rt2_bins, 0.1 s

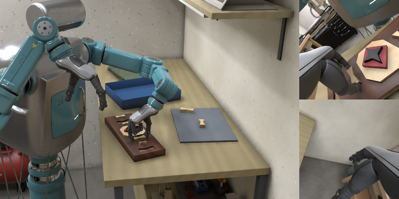R 462 -329 1153, 0 0 -100, 100 0 0, 96, tips 15 -12 123, 21 106 124, 4 106 125. L 456 34 863, -1 0 -100, 67 75 -1, 28, tips 15 -16 124, 14 -74 125, 6 -45 63. Base. Camera 1051 -1197 1588, -38 84 -38, 91 41 1

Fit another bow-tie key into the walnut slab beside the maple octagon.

0 128 128 128 128 128 128 0 128 128 128 128 128 128 128 128 128 128 128 128 128 128 128 178 128 129 128 128 128 128 128 128 128 128 128 128
